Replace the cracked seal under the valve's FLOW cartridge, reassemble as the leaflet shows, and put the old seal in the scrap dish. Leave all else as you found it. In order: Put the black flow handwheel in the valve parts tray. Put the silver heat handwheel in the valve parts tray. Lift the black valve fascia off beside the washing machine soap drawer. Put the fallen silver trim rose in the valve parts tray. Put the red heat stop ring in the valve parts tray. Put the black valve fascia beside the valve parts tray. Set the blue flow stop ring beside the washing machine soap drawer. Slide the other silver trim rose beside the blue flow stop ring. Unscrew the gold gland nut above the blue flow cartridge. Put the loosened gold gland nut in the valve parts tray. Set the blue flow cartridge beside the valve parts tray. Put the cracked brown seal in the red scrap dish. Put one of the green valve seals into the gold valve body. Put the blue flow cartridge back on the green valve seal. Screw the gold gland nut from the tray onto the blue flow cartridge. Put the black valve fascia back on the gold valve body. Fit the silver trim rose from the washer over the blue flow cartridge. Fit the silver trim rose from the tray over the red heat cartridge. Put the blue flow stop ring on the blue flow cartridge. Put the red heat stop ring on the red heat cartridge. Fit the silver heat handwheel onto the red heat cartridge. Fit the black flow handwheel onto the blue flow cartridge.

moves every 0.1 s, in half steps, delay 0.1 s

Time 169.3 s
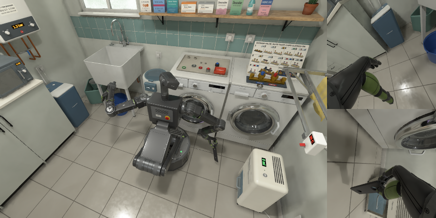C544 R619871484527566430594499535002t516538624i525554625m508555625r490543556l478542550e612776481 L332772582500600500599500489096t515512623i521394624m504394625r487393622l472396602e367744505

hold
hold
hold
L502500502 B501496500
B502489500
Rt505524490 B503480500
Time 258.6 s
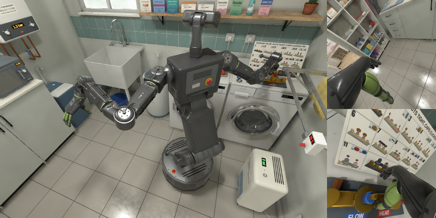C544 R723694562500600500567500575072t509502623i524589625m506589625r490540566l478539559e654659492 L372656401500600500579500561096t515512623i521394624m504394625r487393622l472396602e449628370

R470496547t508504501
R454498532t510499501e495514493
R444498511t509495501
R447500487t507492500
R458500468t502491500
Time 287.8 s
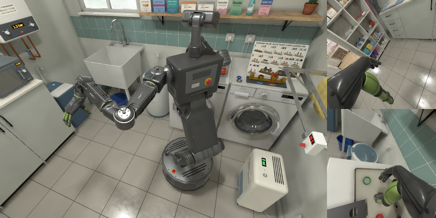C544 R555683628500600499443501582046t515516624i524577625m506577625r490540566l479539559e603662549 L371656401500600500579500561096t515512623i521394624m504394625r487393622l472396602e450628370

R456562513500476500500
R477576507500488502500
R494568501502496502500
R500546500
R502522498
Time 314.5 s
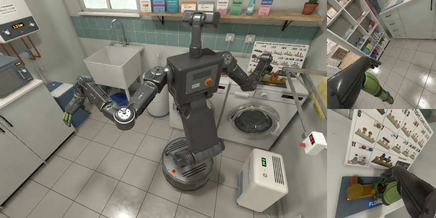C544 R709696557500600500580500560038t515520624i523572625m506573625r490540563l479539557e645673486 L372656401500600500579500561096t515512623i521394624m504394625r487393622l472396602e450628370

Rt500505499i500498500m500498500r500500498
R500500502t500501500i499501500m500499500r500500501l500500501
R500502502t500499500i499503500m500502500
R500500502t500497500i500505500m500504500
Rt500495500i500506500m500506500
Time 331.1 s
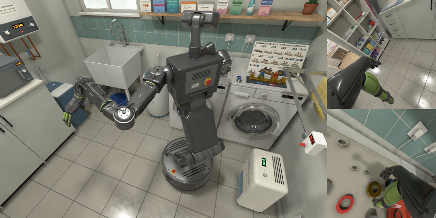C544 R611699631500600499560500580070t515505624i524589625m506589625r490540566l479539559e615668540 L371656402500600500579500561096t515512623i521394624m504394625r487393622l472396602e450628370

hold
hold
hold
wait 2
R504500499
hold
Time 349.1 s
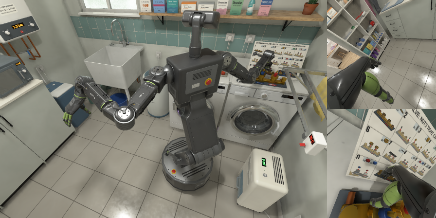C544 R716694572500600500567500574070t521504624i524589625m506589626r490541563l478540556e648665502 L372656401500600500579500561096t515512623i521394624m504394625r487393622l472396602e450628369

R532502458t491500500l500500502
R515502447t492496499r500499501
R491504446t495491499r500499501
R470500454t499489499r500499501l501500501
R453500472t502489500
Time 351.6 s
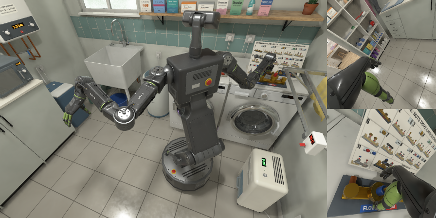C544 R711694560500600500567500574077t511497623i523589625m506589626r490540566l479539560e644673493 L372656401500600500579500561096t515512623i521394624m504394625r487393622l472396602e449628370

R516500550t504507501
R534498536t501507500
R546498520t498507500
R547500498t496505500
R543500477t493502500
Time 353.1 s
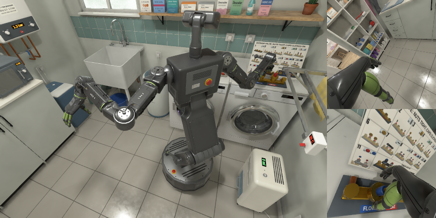C544 R711694561500600500567500574078t512496624i523589625m506589626r490540566l479539560e644673494 L372656401500600500579500561096t515512623i521394624m504394625r487393622l472396602e449628370

R516500548t502506500
R533500538t500509501
R544500520t498507500
R549498498t495507500
R545500475t493504500
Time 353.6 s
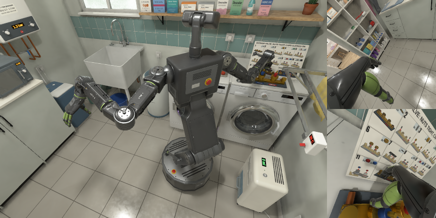C544 R716694572500600500567500574071t521503624i523589625m506589626r490540566l479539560e648666503 L372656401500600500579500561096t515512623i521394624m504394625r487393622l472396602e450628370

R535500460t491500500
R512502449t492496500
R491502444t494493500
R470502454t498490500
R453500470t501489500
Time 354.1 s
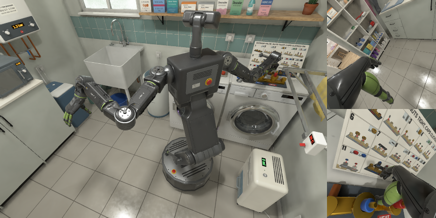C544 R723694562500600500567500574062t511513624i523589625m506589626r490540566l479539560e649665499 L372655401500600500579500561096t515512623i521394624m504394625r487393622l472396602e450628370

R445500491t504490500
R447498507t507493500
R456498500t509498500
R469498486t508502500
R484500486t502504500
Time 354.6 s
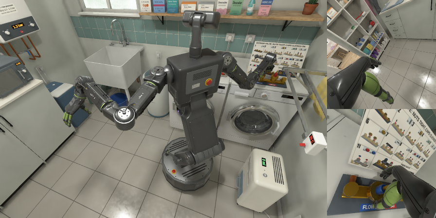C544 R711694558501600500567499574075t514499624i523589625m506589626r490540566l479539560e643674492 L372656401500600500579500561096t515512623i521394624m504394625r487393622l472396602e449628370

Rt499504500
hold
hold
hold
hold
R500500500t500514500i500487500m500488499
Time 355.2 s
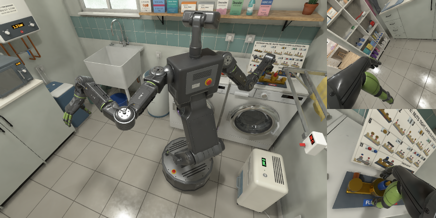C544 R709694556500600500567500574071t515504624i523589625m506589626r490540566l479539560e642675491 L372656401500600500579500561096t515512623i521394624m504394625r487393622l472396602e450628370

hold
Rt500512500i500488500m500488500
R498498502500504500500i500501500m500499500
R498498502498524500500t501511499i499494499m500495499r500500499l500500499
R498498502498546500500t502524495i499487498m499488497r500500497l500500497
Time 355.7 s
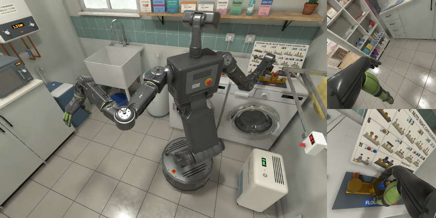C544 R709694556500600500570500572050t514515624i524580625m507580626r490540566l479539560e642675491 L372656401500600500579500561096t515512623i521394624m504394625r487393622l472396602e450628370

R498498504500556500500t504534491i498481497m499483495l501500497e488510517
R498498504500558498500r500500497
R498498504498556498500t506535490i498480496m500481495r500500497l501501497
R498498504498558500500t507535490
R497496506500558500500i498479496r500500497l500500498
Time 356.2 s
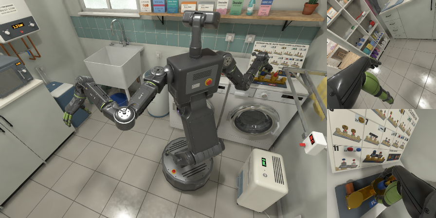C544 R709694556500600500596500528046t512517624i524578625m506578625r490540561l479540555e639678496 L372656401500600500579500561096t515512623i521394624m504394625r487393622l472396602e450628370

R497496506500558500500r500500497l500500498
R497498506498558500500
R497496506498558500500t511535490r500501498l500501498
R498496504500558500500e505476543
R498496504500558500500t514535489m499481494r500501499
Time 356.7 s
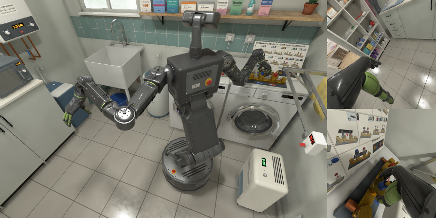C544 R709694556500600500597500474045t509517624i526577626m506578625r490540558l479540552e637676508 L372656401500600500579500561096t515512623i521394624m504394625r487393622l472396602e450628370

R497496506498558500500
R497496506498558500500t517535489i495480495r499501499l500501499
R497496506500544500500
R498498502500500500500t520535490r500501499
Rt522535489i495479495r500502499
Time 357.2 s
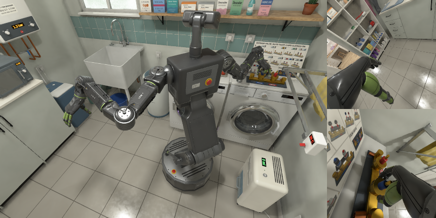C544 R710695556500600500578500437044t506519623i526577626m506578625r490541557l478541551e638668519 L372656401500600500579500561096t515512623i521394624m504394625r487393622l472396602e450628370

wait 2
Rt520535489
Rt517535490m500483495
Rt510517497i497490498m500491498
Rt500499500i500501500m499500500
R499496506t500498500i500502500m500502500
R500494504t501496500i500504500m500504500
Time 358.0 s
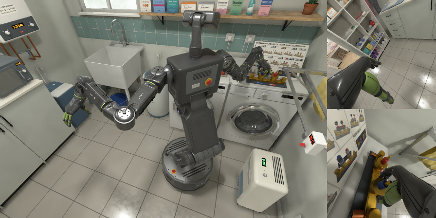C544 R709695556500600500581500442048t508516624i525580626m505579626r490543556l478542551e638670517 L372656401500600500579500561096t515512623i521394624m504394625r487393622l472396602e450628370

R500482502t503487500i500510500m501510500r500498502l500499502
R500462502t505483500i499515500m501517499r500499504l500499503
R498438502t504489500i499508499m500510499r500497505l501497504
R496420503500498500500t503497501i499501500m500501500r500499506l501499505
R479430509500488500500t502501500
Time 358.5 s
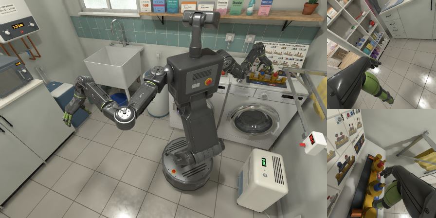C544 R709684556500600500581500441078t513500624i524593625m506595625r490540561l479539555e639667519 L372656401500600500579500561096t515512623i521394624m504394625r487393622l472396602e450628370

R455450521500474500500r500501503l500500503
R442474529500464500500t501501500r500500502
R438490530500462502500r500500502l500500502
R438498528500462502500e486526484
R440500531500462500500e486524486
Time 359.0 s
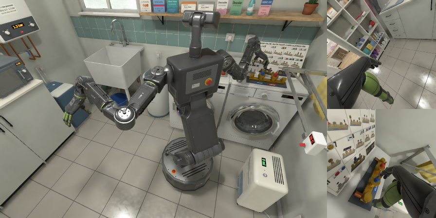C544 R696675562500600500594500466074t515502624i524591626m506592625r490540566l478539559e638669518 L372656401500600500579500561096t515512623i521394624m504394625r487393622l472396602e450628370

R440500529500464500500e481522494
R440498529500464502500
R440498531500462502500
R440500531500462502500
R440500529502464500500
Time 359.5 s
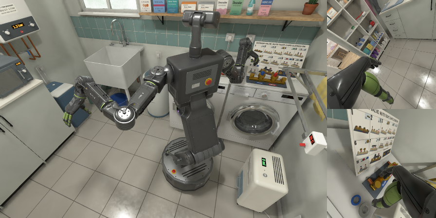C544 R679675570501600499600499502074t515502624i524591626m506592625r490541566l478539560e633675515 L372656401500600500579500561096t515512623i521394624m504394625r487393622l472396602e450628370

R440502531502464500500
R440504531500464502500
R440506531500462502500
R440506529502462500500
R440508529502464500500
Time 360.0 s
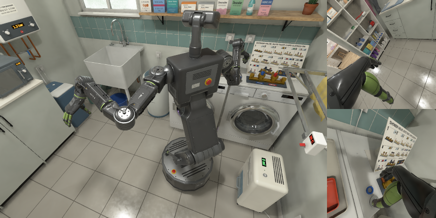C544 R663676578501600500593499536074t515502624i524591626m506592625r490541566l478539560e629679514 L372656401500600500579500561096t515512623i521394624m504394625r487393622l472396602e450628370

R440508529500464502500
R440506531500462502500
R442506531500462500500e494504497
R442508529502464500500e496504498
R442508529502464502500
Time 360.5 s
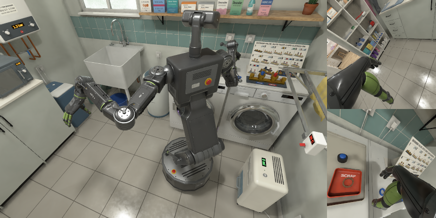C544 R646679586501600500575499567074t515502624i524591626m506592625r490541566l478539560e625682514 L372656401500600500579500561096t515512623i521394624m504394625r487393622l472396602e450628370

R440508529500462502500
R438506527500462500500
R438508525502464500500
R439508523502464502500
R439506523500462502500
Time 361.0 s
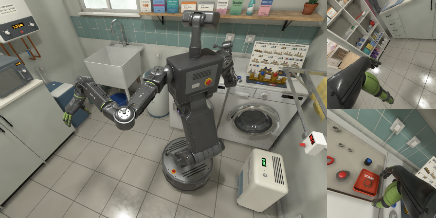C544 R627681593500600500544500590074t515502624i524591626m506592625r490541566l478539560e622683515 L372656401500600500579500561096t515512623i521394624m504394625r487393622l472396602e450628370

R437506520500462500500
R437506516500464500500
R438508514502462500500
R438508514502462502500
R436508512500464502500
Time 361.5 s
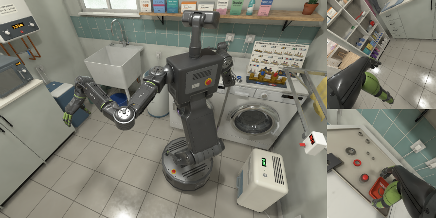C544 R612684597501600500512500599074t515502624i524591626m506592625r490541566l478539560e621683516 L372656401500600500579500561096t515512623i521394624m504394625r487393622l472396602e450628370

R435506508500464500500
R433508506500462500500
R435506506500462502500
R435506504500464502500
R433508502502464502500
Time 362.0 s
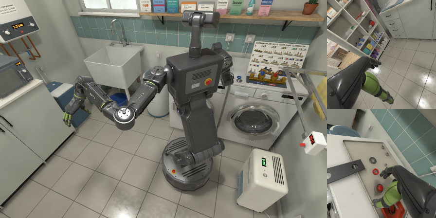C544 R593686599501600499477501597074t515502624i524591626m506592625r490541566l478539560e618683520 L371656401500600500579500561096t515512623i521394624m504394625r487393622l472396602e450628370

R431508501502462500500
R431508501500462500500
R433506502500464502500
R434506500500464502500
R436508500502464500500
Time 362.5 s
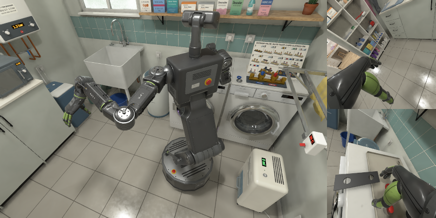C544 R574688599500600500445501583074t515502624i524591626m506592625r490541566l478539560e614682524 L371656401500600500579500561096t515512623i521394624m504394625r487393622l472396602e450628370

R437512502502464500500
R451518502500472502500
R472526500500484502500
R488522500500492502500
R498510500
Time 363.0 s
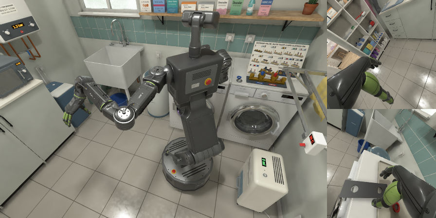C544 R561694600500600500426500567074t515502624i524591626m506592625r490541566l478539560e609682528 L371656401500600500579500561096t515512623i521394624m504394625r487393622l472396602e450628370

hold
hold
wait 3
R504500500
hold
R504500500
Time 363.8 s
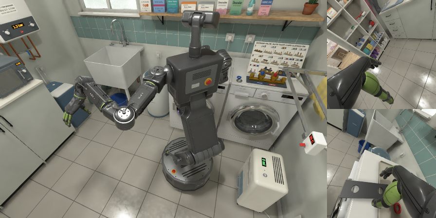C544 R561694600500600500425500567074t515502624i524591626m506592625r490541566l478539560e609682527 L371656401500600500579500561096t515512623i521394624m504394625r487393622l472396602e450628370

hold
hold
R500504498502494498500
R499510494506488497500
R499514492506484497500
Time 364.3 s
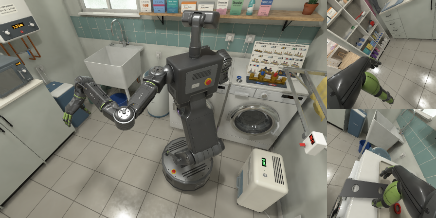C544 R561695599501600501423500564074t515502624i524591626m506592625r490541566l478539560e609682527 L371656401500600500579500561096t515512623i521394624m504394625r487393622l472396602e450628370

R499514494506482497500
R499514494508480497500
R499516492508480497500
R497516492508482497500e501506488
R497516494508482497500
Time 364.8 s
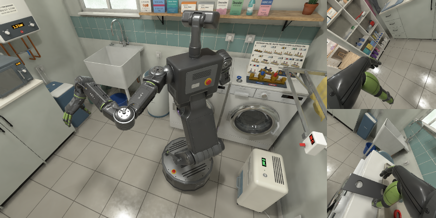C544 R560700597503599510413498548074t515502624i524591626m506592625r490541566l478539560e612683524 L371656401500600500579500561096t515512623i521394624m504394625r487393622l472396602e450628370

R497516494508480497500
R499518494506482497500
R500526496504486499500
R502536500504490499500
R503538504
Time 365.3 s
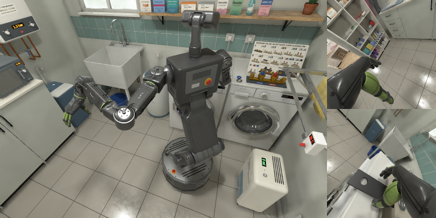C544 R560705596504599516406498535074t515502624i524591626m506592625r490541566l478539560e613684522 L371656401500600500579500561096t515512623i521394624m504394625r487393622l472396602e450628370

R501532506500498500500
R501518504
hold
R502498500
hold
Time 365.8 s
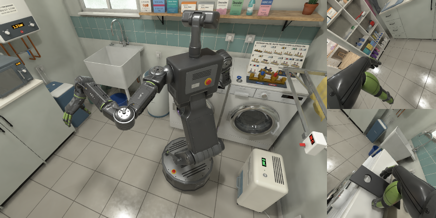C544 R560711597504599516406498534074t515502624i524591626m506592625r490541566l478539560e613685520 L371656401500600500579500561096t515512623i521394624m504394625r487393622l472396602e450628370

Rt500506500i500496500m500494500
R502500500t500512500i500490500m500488500
R502502500t500512500i500490500m500488500
Rt500511500i500490500m500489500
R502498502t500499500i500501500m500499500
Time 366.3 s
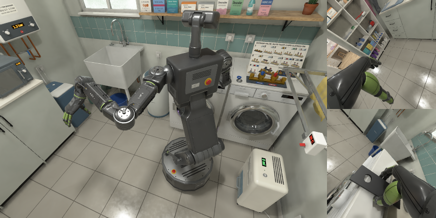C544 R560711597504599516406498534054t515511625i524581626m506581626r490541566l478539560e613685520 L371656401500600500579500561096t515512623i521394624m504394625r487393622l472396602e450628370

Rt500506500i499500500m500497499r500500499l501500499
Rt501513499i499497499m500495498r500500497l501500497
Rt501517498i499494499m500492498
Rt500515498r500500497l501500497
Rt500516498i500492499m500490498r500500497
R500494500l500500498
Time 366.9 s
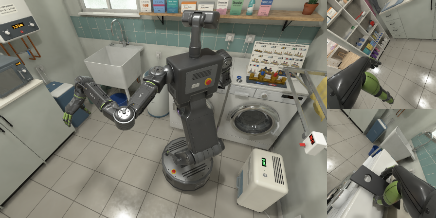C544 R560711597504599516406498534053t516513625i523582625m506581625r490540563l479539557e613685521 L371656401500600500579500561096t515512623i521394624m504394625r487393622l472396602e450628370

R502488500498500502500r500500497l500500498
R502486502494500503500l500500498
R502486502492500503500r500501497l500501498
R502486502490500503500
R504486502489500505500
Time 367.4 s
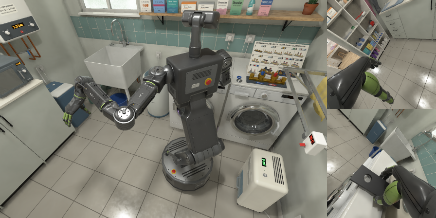C544 R560708597502599512406498534053t515513625i524581625m507581625r490541559l479540553e613684522 L371656401500600500579500561096t515512623i521394624m504394625r487393622l472396602e450628370

R502486502489500505500r499501498l500501499
R502488502490500503500
R502488502492500503500
R502488502492500503500
hold
